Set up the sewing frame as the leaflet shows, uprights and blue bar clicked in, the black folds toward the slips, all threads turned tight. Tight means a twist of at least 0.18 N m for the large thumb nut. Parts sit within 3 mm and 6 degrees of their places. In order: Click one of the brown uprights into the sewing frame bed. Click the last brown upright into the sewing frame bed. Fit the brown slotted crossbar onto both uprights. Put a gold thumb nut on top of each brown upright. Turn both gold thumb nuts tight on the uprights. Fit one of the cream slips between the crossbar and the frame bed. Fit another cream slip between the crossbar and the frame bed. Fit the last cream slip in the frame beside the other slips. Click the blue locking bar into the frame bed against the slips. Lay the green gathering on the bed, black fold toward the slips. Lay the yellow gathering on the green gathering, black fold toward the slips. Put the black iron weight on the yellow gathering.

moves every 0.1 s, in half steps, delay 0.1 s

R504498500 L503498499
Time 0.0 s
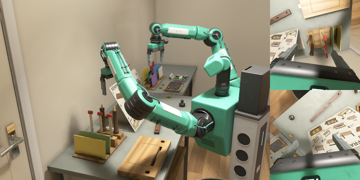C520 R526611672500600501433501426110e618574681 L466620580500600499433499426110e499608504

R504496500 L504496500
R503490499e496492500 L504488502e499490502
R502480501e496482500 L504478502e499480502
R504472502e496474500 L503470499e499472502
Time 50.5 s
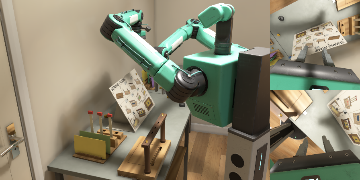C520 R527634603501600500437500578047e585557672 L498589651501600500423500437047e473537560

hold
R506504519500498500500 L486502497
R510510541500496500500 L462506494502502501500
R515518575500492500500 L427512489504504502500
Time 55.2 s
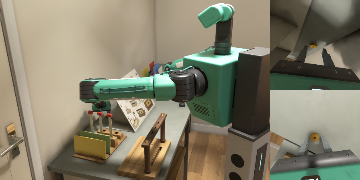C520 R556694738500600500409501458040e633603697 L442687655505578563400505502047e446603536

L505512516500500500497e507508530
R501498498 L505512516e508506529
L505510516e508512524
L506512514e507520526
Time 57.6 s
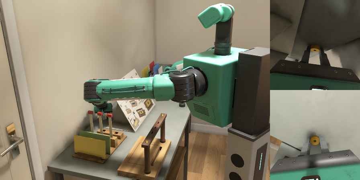C520 R556697737500600500409500458028e633605697 L443694662505578562400505502028e448607545

R502464496 L500484482
R500432482 L496470469
R500408460e518448505 L495462457
R500400435 L494456450
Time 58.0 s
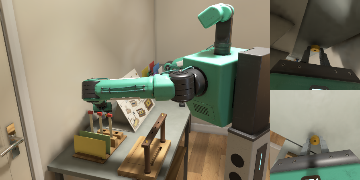C520 R555687735500600500409500458028e636601698 L442690658505578562400505502028e447605541

R499408410 L493456449501500498500
R499424394 L493458449
R498434386 L492456451
R499444380 L494460454
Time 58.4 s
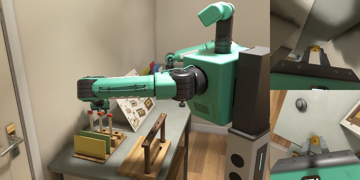C520 R555668716500600501409500458028e643590698 L440681647505578562400505502028e444599529

R499450380e502470496 L494462459
R499456385e493472496 L492456460e499482459
R499462392e486478497 L488444458
R499468410 L483416455
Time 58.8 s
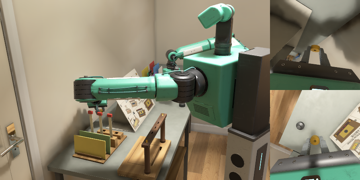C520 R553657689500600501409500458028e645582697 L438670637505578562400505502028e444593515

R502478427 L480394447
R502484452 L485400429
R501490471 L496418417e516482416
R501496485 L504440419e520486418
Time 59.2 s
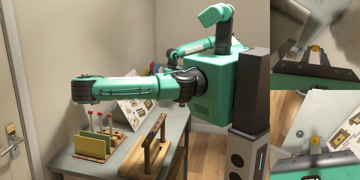C520 R553654678500600501409500458028e644580697 L434652624505578562400505502028e445589502

L509456430
L509474453
L506482471
R502498501 L505490487
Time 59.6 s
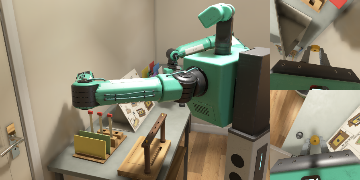C520 R553654676500600500409500458028e643580697 L435644611505578562400505502028e449588487

hold
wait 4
L504496502
R504500502
hold
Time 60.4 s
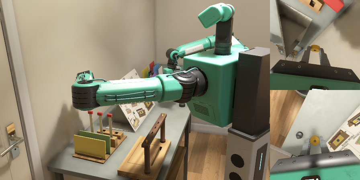C520 R553654677500600500409500458028e643580697 L435643611506578562400505502028e450588485

R503498499
hold
hold
R503488499e496490500 L503488499e497488505
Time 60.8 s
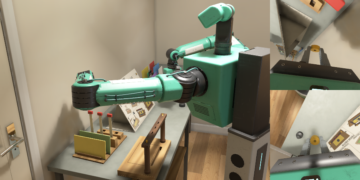C520 R553654677500600500409500458028e643580697 L435643611506578562400505502028e450588485

R503472499e497474501 L503472499e497472505
R503456499e497458501 L503456499e497456505
R504448500e497452501 L503446499e497450505
R503448499e498452499 L503444499e497452505
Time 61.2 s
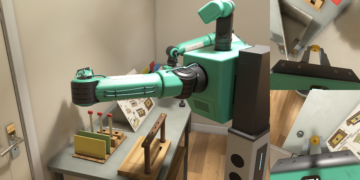C520 R553648677500600500409500458028e643574697 L435638611506578562400505502028e450582485

R503452499e496456500 L503450499e498456504
R503464499e496464500 L503464499e497460505
R503480499e496480500 L503480499e497476505
hold
